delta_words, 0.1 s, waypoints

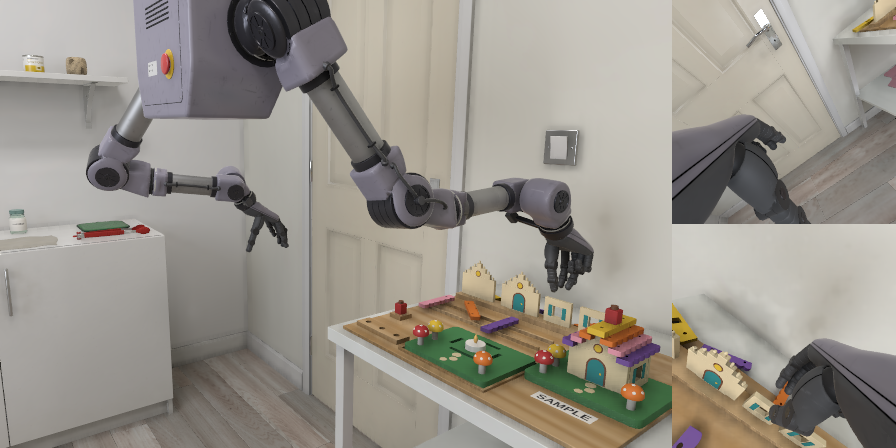R 486 328 1065, 0 100 0, 81 0 59, 22, tips 15 28 124, 22 65 125, 5 66 125, -11 40 66, -27 38 59. L -200 345 1479, -1 100 1, -81 0 -59, 96, tips 15 12 123, 26 -105 124, 5 -106 125, -16 -106 122, -40 -102 103. Base. Camera 1237, 0 18 98, 100 -1 0

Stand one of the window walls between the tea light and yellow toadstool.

R down 17 near 2 tipaway 0t500500500i500500499m500499500r500500499l500500500 L right 0 tipaway 0 B500501500
